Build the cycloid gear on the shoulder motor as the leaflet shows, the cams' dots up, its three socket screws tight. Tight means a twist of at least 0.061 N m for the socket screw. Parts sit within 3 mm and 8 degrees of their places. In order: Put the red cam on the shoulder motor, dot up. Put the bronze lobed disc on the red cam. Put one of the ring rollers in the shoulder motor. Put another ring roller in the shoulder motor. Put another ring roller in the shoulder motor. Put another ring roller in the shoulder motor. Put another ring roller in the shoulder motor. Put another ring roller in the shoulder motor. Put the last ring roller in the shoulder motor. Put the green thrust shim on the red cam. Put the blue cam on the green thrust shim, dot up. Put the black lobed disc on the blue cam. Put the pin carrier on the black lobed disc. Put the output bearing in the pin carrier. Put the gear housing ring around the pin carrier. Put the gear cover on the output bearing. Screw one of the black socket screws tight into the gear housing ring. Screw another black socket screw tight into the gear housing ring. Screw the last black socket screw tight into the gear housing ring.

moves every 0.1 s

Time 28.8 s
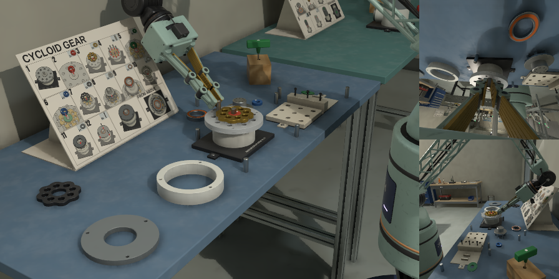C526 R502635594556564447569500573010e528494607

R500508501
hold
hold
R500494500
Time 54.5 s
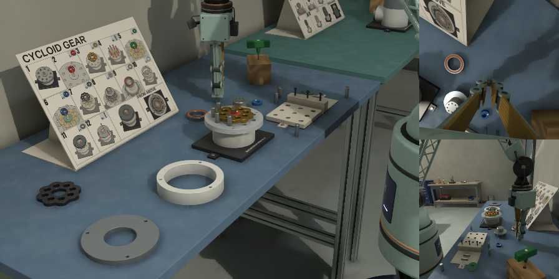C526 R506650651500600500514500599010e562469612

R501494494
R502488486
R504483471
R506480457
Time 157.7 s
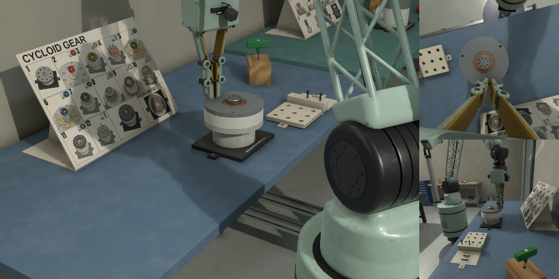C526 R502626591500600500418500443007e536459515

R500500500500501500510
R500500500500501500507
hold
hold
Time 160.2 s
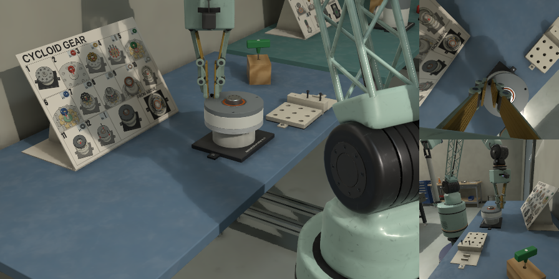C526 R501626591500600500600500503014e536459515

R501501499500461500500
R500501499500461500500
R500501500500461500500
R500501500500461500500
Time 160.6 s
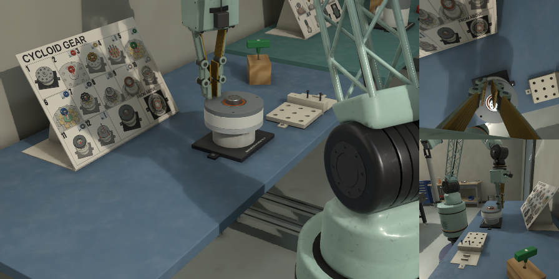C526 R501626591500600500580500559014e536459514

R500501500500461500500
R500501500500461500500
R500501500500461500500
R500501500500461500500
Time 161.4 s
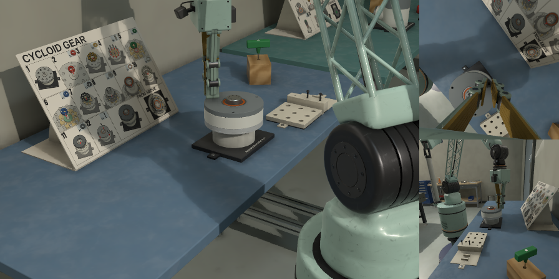C526 R502626591500600500473500596014e536459514

R500501500500461500500
R500500500500460500500
R500500500500461500500
R500501500500461500500
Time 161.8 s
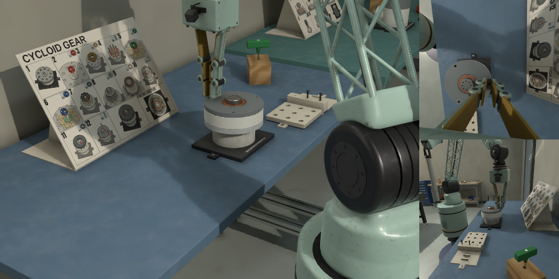C526 R502626591500600500423500564014e536459515

R500500500500461500500
R500500501500461500500
R500500500500461500500
R500500500500461500500
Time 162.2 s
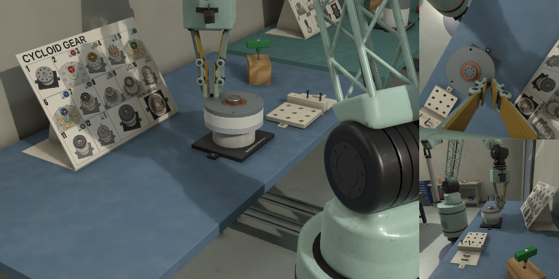C526 R502626591500600500400500508014e536459514

R500500500500465501486
R500501500500479501500
R500500500500494500500
hold
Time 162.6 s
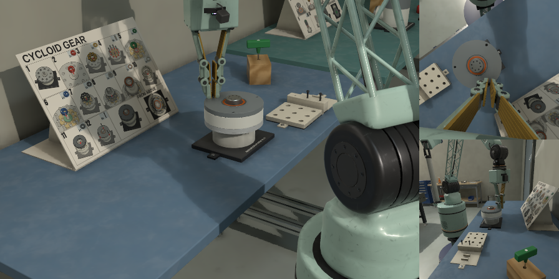C526 R502626591500600500403500474007e536459514

hold
hold
R500500500500504500500
R500500500500519500500
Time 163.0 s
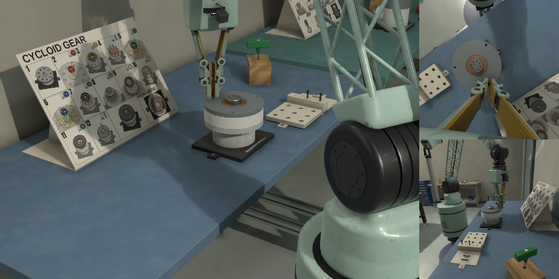C526 R502626591500600500403500477007e536459515

R500500500500533500500
R500500500500538500500
R500500500500539500500
R500500500500539500500
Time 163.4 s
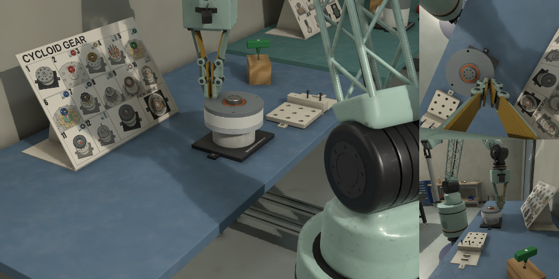C526 R502626591500600500405500532007e536459515

R500500500500539500500
R500500500500539500500
R500500500500539500500
R500500500500539500500
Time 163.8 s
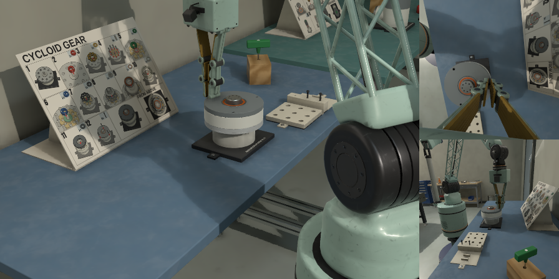C526 R502626591500600500440500580007e536459515

R500500500500539500500
R500500500500539500500
R500500500500539500500
R500500500500539500500
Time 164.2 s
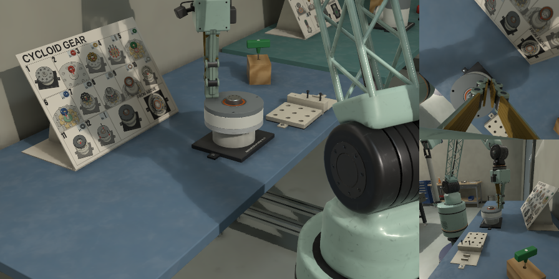C526 R502627591500600500496500600007e536459515

R500500500500539500500
R500500500500538500500
R500500500500538500500
R500500500500539500500
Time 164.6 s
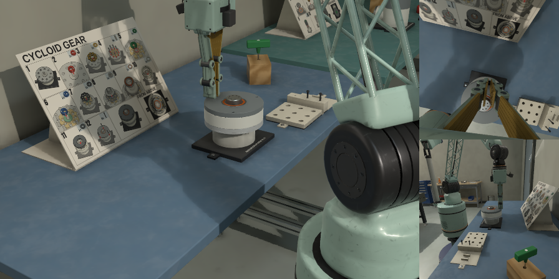C526 R502627591500600500553500585007e536459515

R500500500500539500500
R500500500500539500500
R500500500500540500500
R500500500500539500500
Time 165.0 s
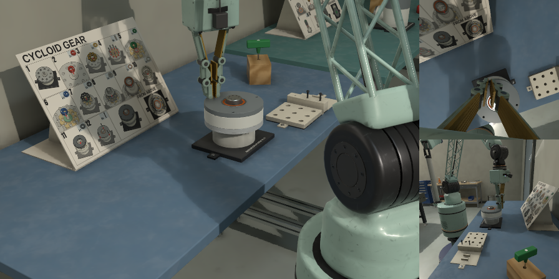C526 R502627591500600500592500539007e536459515

R500500500500539500500
R500500500500539500500
R500500500500539500500
R500500500500539500500
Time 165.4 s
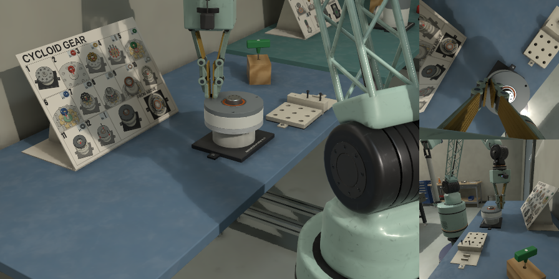C526 R502627591500600500598500479007e536459515

R500500500500539500500
R499500500500539500500
R499500500500539500500
R500500500500539500500
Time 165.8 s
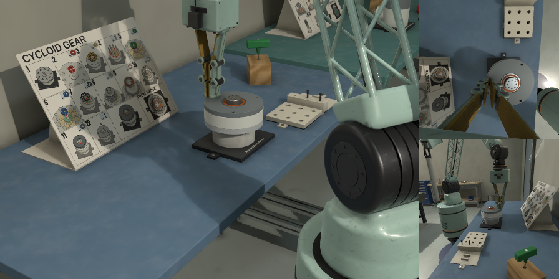C526 R502627591501600500569499427007e536459515

R500500500500539501500
R499500500500539501500
R499500500500539500500
R499500500500539500500
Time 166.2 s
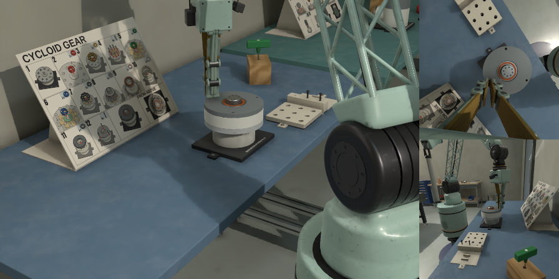C526 R502626591500600500515500401007e536459514

R499500500500539500500
R499500500500539500500
R499500500500539501500
R500500500500539501500
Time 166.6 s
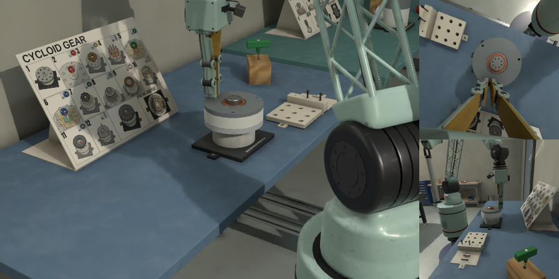C526 R502627591500600500456500410007e536459515

R500500500500539500500
R499500500500537500500
R499500500500524500500
hold
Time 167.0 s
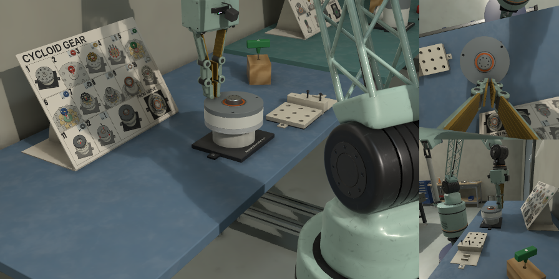C526 R502627591500600500418500443007e536459515

hold
hold
R500500500500500501510
R500500500500500500507
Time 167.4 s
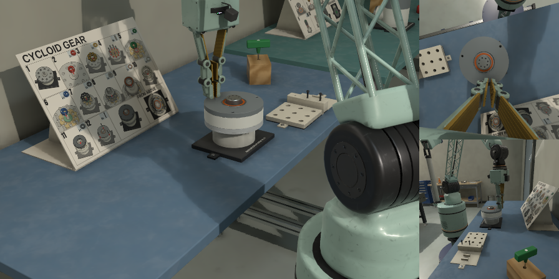C526 R502626591500600500417500444009e536459515

hold
hold
R500501500500492501500
R500501500500476501500
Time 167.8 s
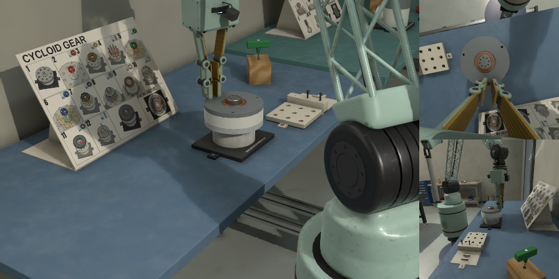C526 R502626591500600500423500436014e536459515

R500501500500464500500
R499501500500461500500
R500501500500461500500
R500501500500461500500
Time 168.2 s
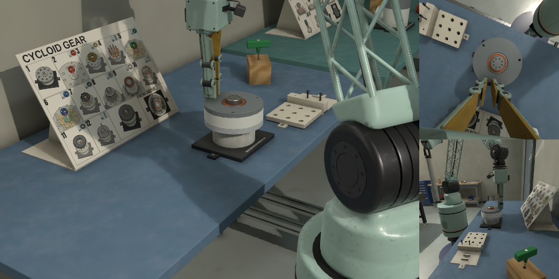C526 R502626591500600500473500404014e536459514

R500501500500461500500
R500501500500461500500
R500501500500461500500
R500501500500460500500
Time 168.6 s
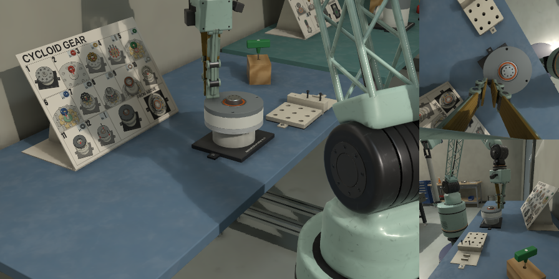C526 R501626591500600500532500405014e536459514

R500501500500461500500
R500501500500461500500
R500501500500461500500
R501501500500461500500
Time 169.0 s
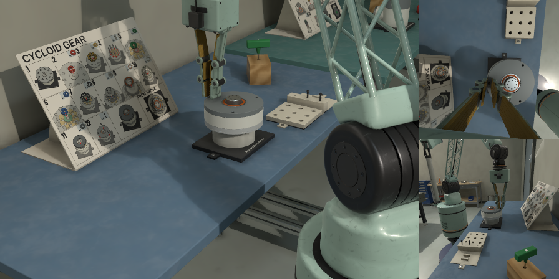C526 R501626591500600500580500441014e536459514

R500501500500461500500
R500501501500461500500
R500501501500461500500
R500501500500461500500
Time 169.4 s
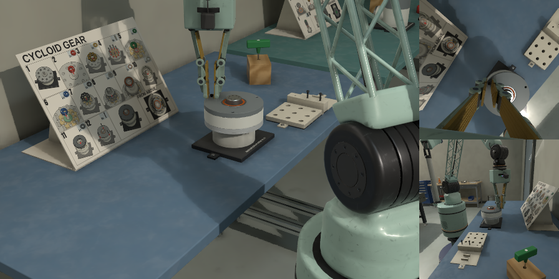C526 R502626591500600500600500497014e536459514

R500501500500461500500
R500501500500461500500
R500501500500461500500
R500501500500461500500
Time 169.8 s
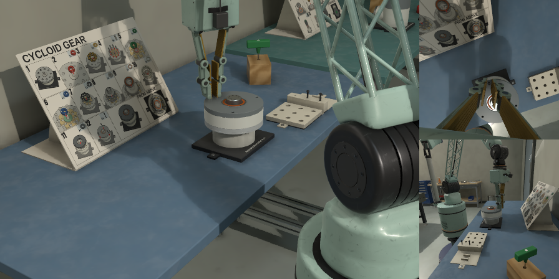C526 R502626591500600500584500555014e536459515

R500501500500461500500
R500501500500461500500
R500501500500461500500
R500501500500461500500
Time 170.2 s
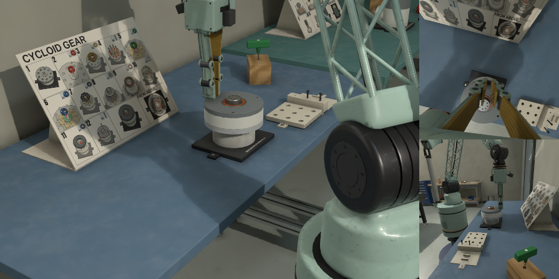C526 R501626591500600500538500593014e536459514

R500501500500461500500
R500501500500461500500
R500501500500461500500
R500501500500461500500
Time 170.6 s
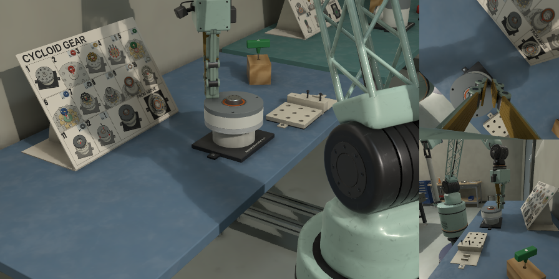C526 R502626591500600500479500598014e536459514

R500500500500461500500
R500500500500461500500
R500500500500461500500
R500500500500461500500
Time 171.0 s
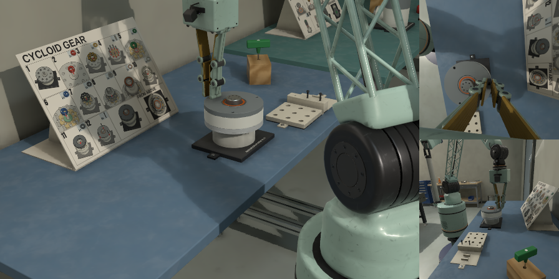C526 R502626591500600500427500568014e536459514

R500500500500461500500
R500500500500461500500
R500500500500461500500
R500500500500461500500
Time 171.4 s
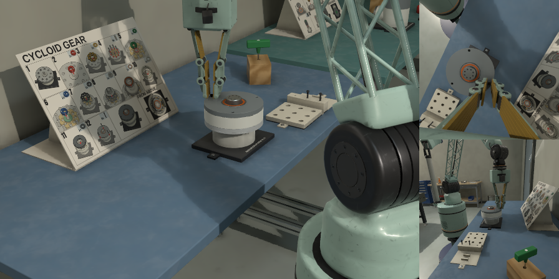C526 R502626591500600500401500514014e536459514

R500500500500461500500
R500500500500466500486
R500500500500481500500
hold
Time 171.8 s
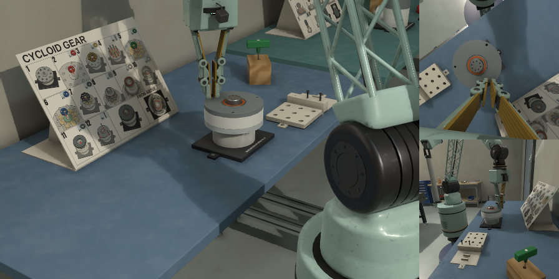C526 R502626591500600500403500475008e536459514

hold
hold
hold
R500500500500505500500
R500500500500520500500
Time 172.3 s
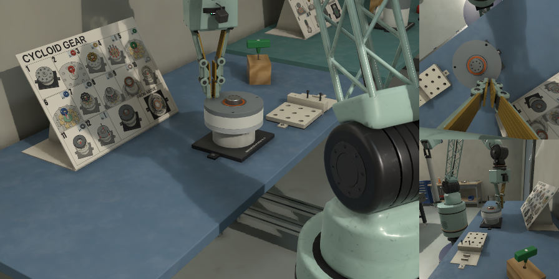C526 R502626591500600500402500478007e536459514

R500500500500534500500
R500500500500538500500
R500500500500539500500
R500500500500539500500
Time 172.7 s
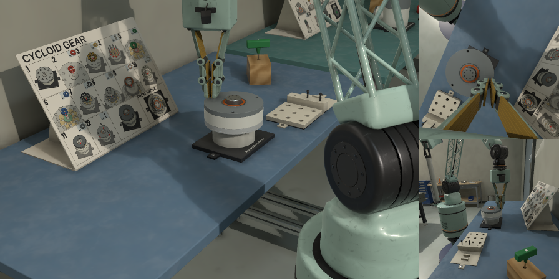C526 R502626591500600500406500533007e536459514

R500500500500539500500
R500500500500539500500
R500500500500539500500
R500500500500539500500
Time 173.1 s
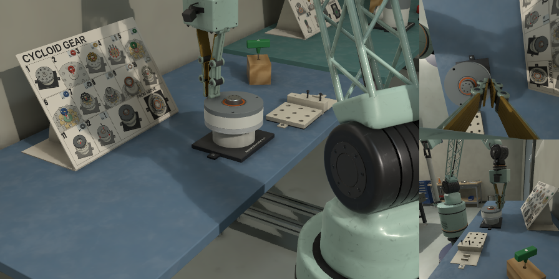C526 R502626591500600500441500581007e536459515

R500500500500539500500
R500500500500538500500
R500500500500539500500
R500500500500539500500
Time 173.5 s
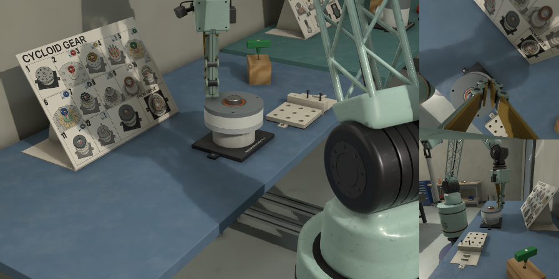C526 R502626591500600500498500600007e536459515

R500500500500539500500
R500500500500539500500
R500500500500539500500
R500500500500539500500
